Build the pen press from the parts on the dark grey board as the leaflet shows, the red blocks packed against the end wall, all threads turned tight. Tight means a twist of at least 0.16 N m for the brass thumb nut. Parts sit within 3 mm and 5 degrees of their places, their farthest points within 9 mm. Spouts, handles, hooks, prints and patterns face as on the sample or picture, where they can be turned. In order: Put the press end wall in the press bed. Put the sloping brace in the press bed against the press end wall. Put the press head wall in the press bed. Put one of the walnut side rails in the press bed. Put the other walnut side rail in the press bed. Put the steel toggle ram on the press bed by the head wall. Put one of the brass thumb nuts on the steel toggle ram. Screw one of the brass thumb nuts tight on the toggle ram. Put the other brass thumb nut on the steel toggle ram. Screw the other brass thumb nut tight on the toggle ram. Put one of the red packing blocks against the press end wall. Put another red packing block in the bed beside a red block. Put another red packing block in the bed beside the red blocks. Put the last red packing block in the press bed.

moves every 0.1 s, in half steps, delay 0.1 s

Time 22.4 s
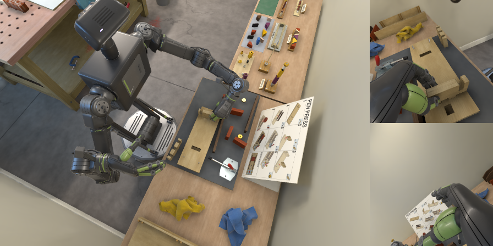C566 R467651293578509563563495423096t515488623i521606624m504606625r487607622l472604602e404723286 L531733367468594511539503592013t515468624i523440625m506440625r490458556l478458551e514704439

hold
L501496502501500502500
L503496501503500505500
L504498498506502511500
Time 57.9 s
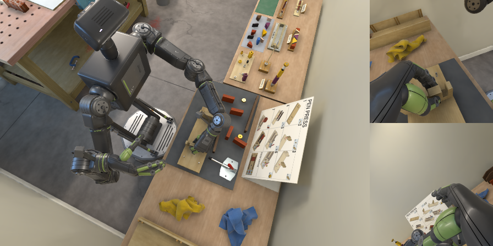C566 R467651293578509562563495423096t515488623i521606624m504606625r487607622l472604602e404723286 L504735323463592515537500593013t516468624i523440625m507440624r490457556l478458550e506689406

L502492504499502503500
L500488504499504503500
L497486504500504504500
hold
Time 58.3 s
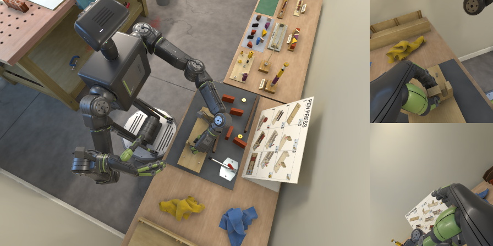C566 R468651293578509563563495423096t515488623i521606624m504606625r487607622l472604602e404723286 L504734323461591516539501592013t515468624i523440625m507440625r490457556l478458550e506688406

hold
L497496504
hold
L499496503499500498500t500486496i499508497
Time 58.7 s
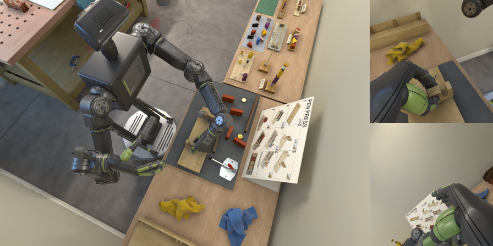C566 R467651293578509562563495423096t515488623i521606624m504606625r487607622l472604602e404723286 L504733323460590516539501592013t515468624i523440625m507440625r490457556l478458550e505688405

L497498504496498493500
L496502505494496489500
hold
L497498504498500496500
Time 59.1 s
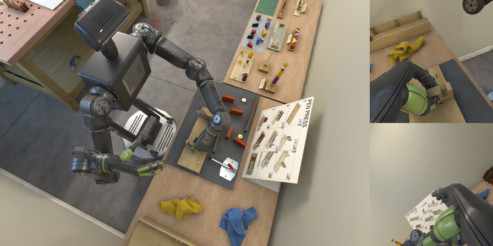C566 R467651293578509563563495423096t515488623i521606624m504606625r487607622l472604602e404723286 L504733324464592513538501592013t514469624i523441625m507440625r490457556l478458550e507688408

hold
hold
L498496501504496498500
L498496501504492495500
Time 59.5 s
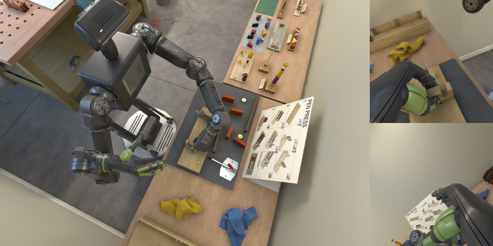C566 R467651293578509562563495423096t515488623i521606624m504606625r487607622l472604602e404723286 L504733323465593513538501593013t514469624i523441625m507440625r490457556l478458550e508688409

hold
L497498504501498497500
hold
hold
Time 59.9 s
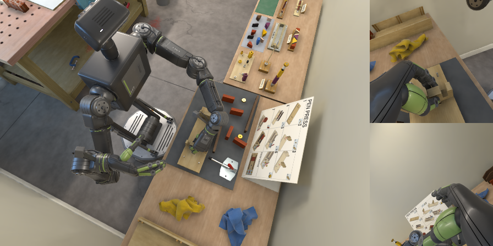C566 R467651293578509562563495423096t515488623i521606624m504606625r487607622l472604602e404723286 L504733323467593514535498594013t514469624i523441625m507440625r490457556l478458550e508688410

L503498501503500505500
L507498501505500509500
L503502501502500508500
L499506503t502484495
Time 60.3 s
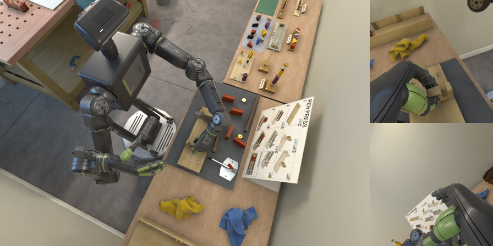C566 R467651293578509562563495423096t515488623i521606624m504606625r487607622l472604602e404723286 L505734323463592516535497594013t514469624i523441625m507440625r490457556l478458550e507688407

L497506504500500500500
L500506504
L501506502
hold
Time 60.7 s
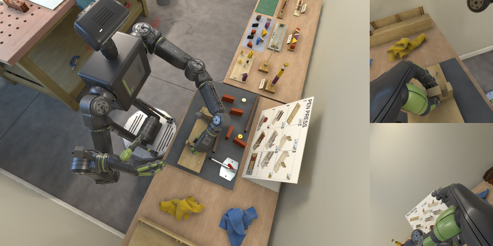C566 R467651293578509562563495423096t515488623i521606624m504606625r487607622l472604602e404723286 L504735323463591516535498594013t515469624i523441625m507440624r490457556l478458550e506689407

hold
hold
L504508503t501480493i499509497m499509496l500500501
L504512503t502468486i498515494m499514493
L504516503t503462481i497518492m499517491
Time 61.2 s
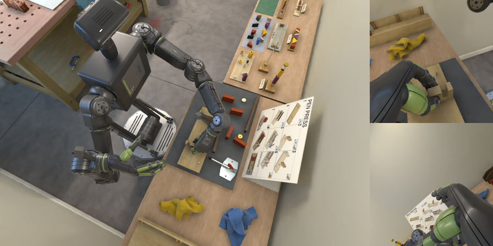C566 R467651293578509562563495423096t515488623i521606624m504606625r487607622l472604602e404723286 L504735323463591516535498594013t516469624i524441625m507440624r490457556l478458551e506689406

L504518503i496519492m498518491
L504520503
L506522503
L508526503t503462481m504517492
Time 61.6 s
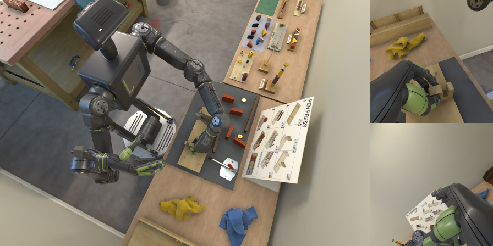C566 R467650293578509562563495423096t515488623i521606624m504606625r487607622l472604602e404723286 L503736323463592516535498594011t517468624i526441625m501441624r490457556l478458551e505690406

L506530503
hold
hold
hold
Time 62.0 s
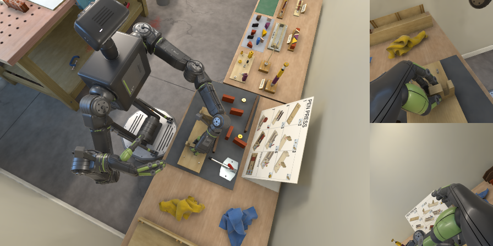C566 R467651293578509563563495423096t515488623i521606624m504606625r487607622l472604602e404723286 L505738323463592515535498594011t519467623i526441625m503441624r490457556l478458551e505690406

L497518506496500502500
L497522508492500502500
L497524508494500501500
L495524507
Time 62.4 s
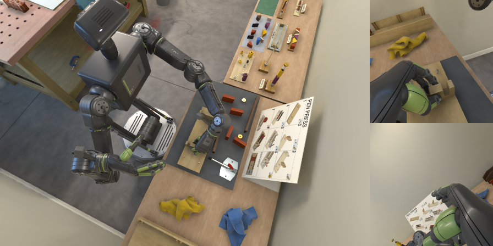C566 R467651293578509563563495423096t515488623i521606624m504606625r487607622l472604602e404723286 L505738323462592512534502594011t520467623i526441625m503441624r490457556l478458551e506692407

L494524505
hold
hold
hold
L497512504t500480492i496510496m501509496
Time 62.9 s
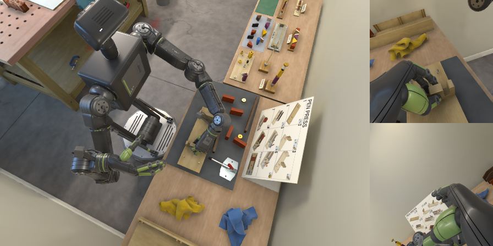C566 R467651293578509562563495423096t515488623i521606624m504606625r487607622l472604602e404723286 L505739323462592511534503594011t520467623i526441625m503441624r490457556l478458551e506692408

L499500503500500500500t500501500i500501500m500501500e503494501
L499498503t500502500i501498500m500498500
Lt500503500i501496500m500496500
Lt498509500i500488499m500489500r500501502l500501501
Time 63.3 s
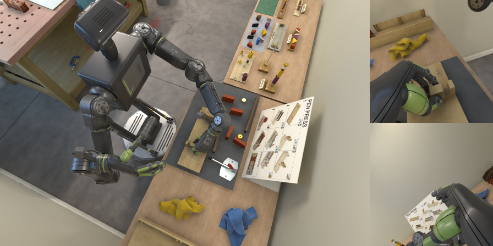C566 R467651293578509562563495422096t515488623i521606624m504606625r487607622l472604602e404723286 L505738323461592511534503594016t520470624i527439625m503440624r490457556l478458551e506691408

L500496504t496511500i498488500m502487501r500502504l500500503
L502490504t496507501i498492500m502492501r500501503l500501504
L505482502m502497501r500501506
L511466499i499500500m502500500l501503504
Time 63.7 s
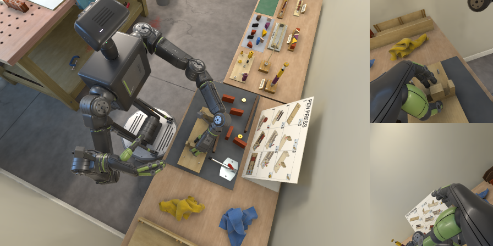C566 R467651293578509562563495423096t515488623i521606624m504606625r487607622l472604602e404723286 L506737323461592511534503594037t516480624i525427625m505428625r490459560l478459555e507691409

L514450497t499499500r500501505l501502503e499460485
L518438495r500500502l501501503e495452478
L524434499r500500502
L537452519500496500500
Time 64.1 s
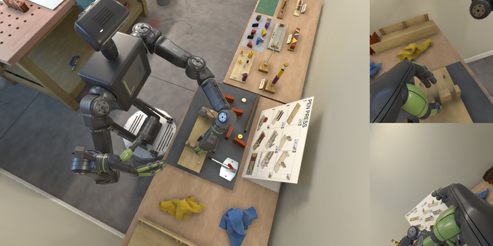C566 R467651293578509562563495423096t515488623i521606624m504606625r487607622l472604602e404723286 L510727322462592511534503594036t515479624i524427625m506428625r490460565l479461559e507684406

L555476541500490500500l500500501
L572490560500476500500
L578496568500462500500
L581498568500452500500
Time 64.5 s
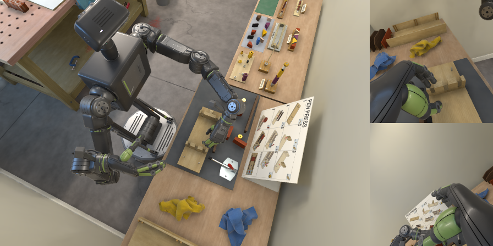C566 R467651293578509563563495423096t515488623i521606624m504606625r487607622l472604602e404723286 L523722331461592506522503598036t515479624i524427625m506428625r490460566l479461560e511681413

L579498565502450499500
L576500564502448499500
L576502564500448500500e517494586
L579502565500450500500e509490579
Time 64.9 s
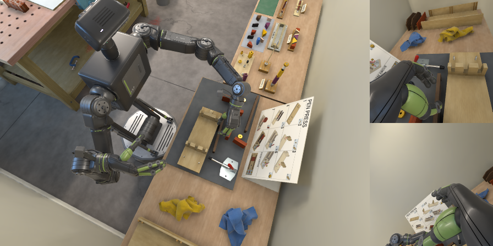C566 R467651293578509563563495423096t515488623i521606624m504606625r487607622l472604602e404723286 L540722344461592492484502599036t515479624i524427625m506428625r490460566l479461560e519682434

L579500565501450497500e506490569
L577502566502450499500e503490562
L577502566502448499500e503486553
L578502563502448499500e499484546
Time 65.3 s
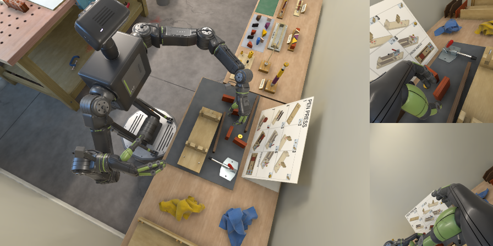C566 R467651293578509562563495423096t515488623i521606624m504606625r487607622l472604602e404723286 L558723357467592479448501585036t515479624i524427625m506428625r490460566l479461560e520680450

L575504562502450499500e496482540
L578506563500448500500
L578510563500450500500
L575512558502458499500
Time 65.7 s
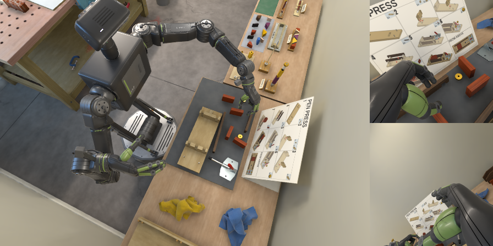C566 R467651293578509563563495423096t515488623i521606624m504606625r487607622l472604602e404723286 L575725370478592468419501559036t515479624i524427625m506428625r490460566l479461560e520676459

L571518553502466499500
L554526539502480499500
L535528524500492500500
L517518511
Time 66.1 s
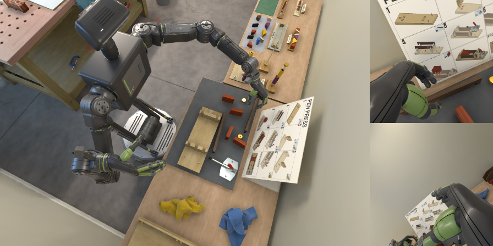C566 R467651293578509562563495423096t515488623i521606624m504606625r487607622l472604602e404723286 L589729380484592465409500541036t515479624i524427625m506428625r490460566l479461560e520678460

hold
hold
hold
L498510496t500495500i500505500m500505500
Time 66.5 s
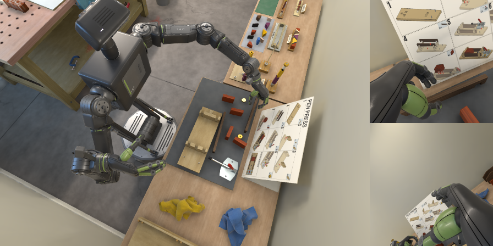C566 R467651293578509562563495423096t515488623i521606624m504606625r487607622l472604602e404723286 L591731381484592465409500541036t515479624i524427625m506428625r490460566l479461560e520680458

L497522490
L495530487t500495500i500505500m500505500
L495530487499500498500i499501500m500501500
L495530487t500492498i499503499m500503499r500500498l500499499
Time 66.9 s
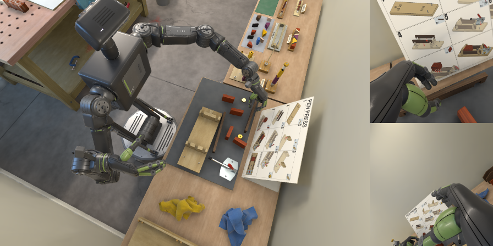C566 R467651293578509562563495423096t515488623i521606624m504606625r487607622l472604602e404723286 L591736378485592465409500541026t515474624i524433625m506433625r490460566l479461560e520682456

L496528488t500498500i500501500m500501500r500500499l500499500
L496526488t500493498i500504499m500504499r500500498l500500499e498508483
L495522491t500499500i500499500m500501500r500500501l501500500
L498510496t500503501i500500501m500499501
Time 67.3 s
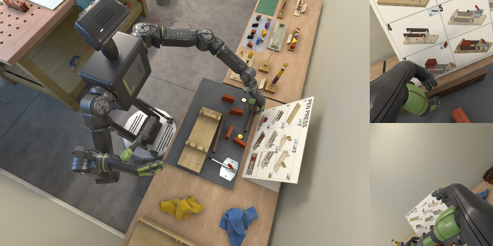C566 R467651293578509562563495423096t515488623i521606624m504606625r487607622l472604602e404723286 L590743375485592465409501541017t515468623i524435624m506436624r490460565l478461559e520685453

Li500499501m500498501l500500501
L498498501
hold
Lt500494500i500505500m500505500
hold
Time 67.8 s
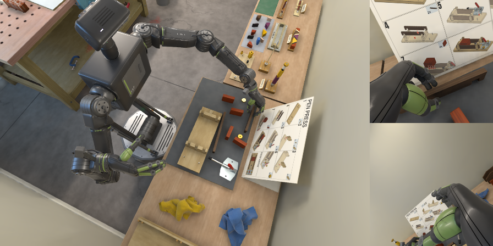C566 R467651293578509562563495423096t515488623i521606624m504606625r487607622l472604602e404723286 L590744375485592465409501541022t515472625i524435625m506435625r490460566l478461560e519686452

Lt500494500i500505500m500505500
Lt500495500i500506500m500505500
Lt500495500i500506500m500505500
Lt500499500i500502500m500501500
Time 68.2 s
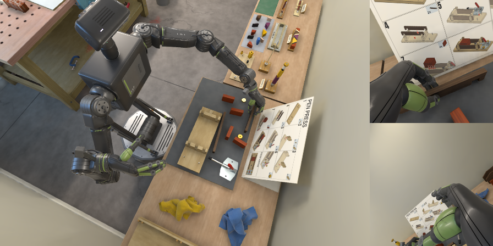C566 R467651293578509562563495423096t515488623i521606624m504606625r487607622l472604602e404723286 L590744375485592465409501541010t515466625i524440626m506440626r490460566l478461560e519686452

Lt500492497i499503498m500503498r500500499l501500499
Lt501485494i499506497m499505496r500500497l501500497
Lt502481493i498508497m499508496
Lt502483494r500500497l501500497
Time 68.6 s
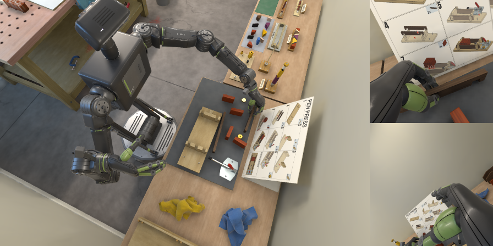C566 R467651293578509562563495423096t515488623i521606624m504606625r487607622l472604602e404723286 L590744375485592465409501541007t515464624i524442625m506441625r490460564l479461558e519686452

Li498509497r500500497l500500498
Ll500500498
L498492501r500500497l500500498
L494472501
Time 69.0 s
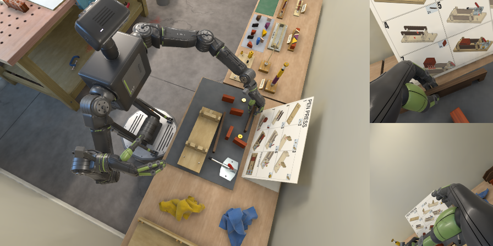C566 R467651293578509562563495423096t515488623i521606624m504606625r487607622l472604602e404723286 L590744375485592465409501541007t515464624i523442625m506442625r491460561l479461555e519686452

L486448498r499500497l500499498
L465432493
L443428485
L425436478500498500500r500499499l500499498
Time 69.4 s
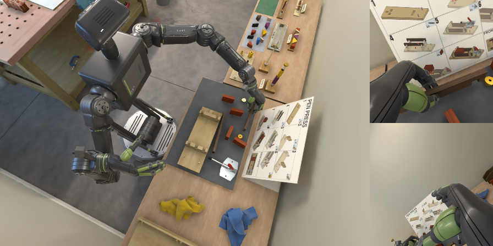C566 R467651293578509563563495423096t515488623i521606624m504606625r487607622l472604602e404723286 L585733373485592465409501541007t515464624i523442625m506442625r490460558l479460553e520680456

L413450475e498452526
L407466474500500500500e494458523
L404474471r500499499l500499499
L401480470
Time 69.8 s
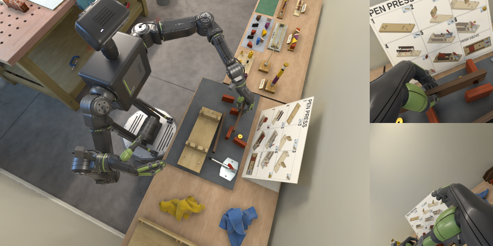C566 R467651293578509563563495423096t515488623i521606624m504606625r487607622l472604602e404723286 L566724367487593465408502540007t515464624i523442625m506442625r490459557l478459551e519669463

L401482470
L403488469r500498499
L400492469
L401492470e503490476
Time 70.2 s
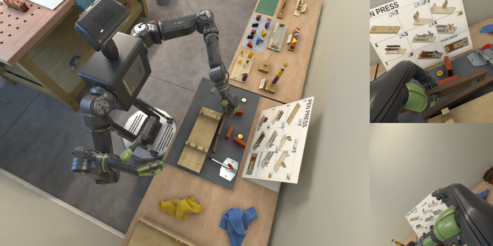C566 R467651293578509563563495423096t515488623i521606624m504606625r487607622l472604602e404723286 L545721360486593465408502540007t515464624i523442625m506442625r490457556l478458550e519666463

L401494470500498500500e504488469
L401498470e505494461
L402504472e504498455
L413508475
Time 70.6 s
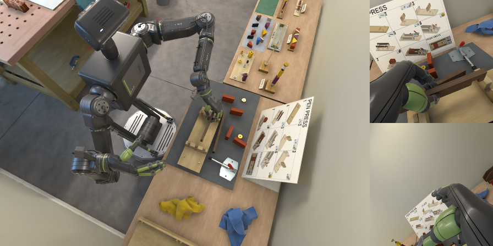C566 R467651293578509562563495423096t515488623i521606624m504606625r487607622l472604602e404723286 L524721353487593465408502539007t515464624i523442625m506442625r490457556l478458550e520665457

L428514479
L450520486499500503500
L469522493
L487514500
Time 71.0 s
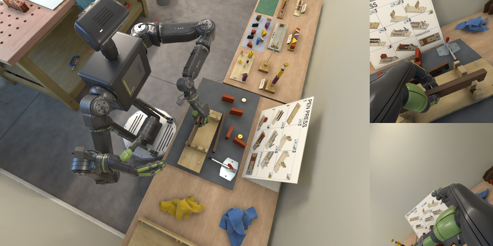C566 R467651293578509562563495423096t515488623i521606624m504606625r487607622l472604602e404723286 L510724349486592464408501539007t515464624i523442625m506442625r490457556l478458550e520667447

hold
hold
hold
L497500504
L496502505499500498500
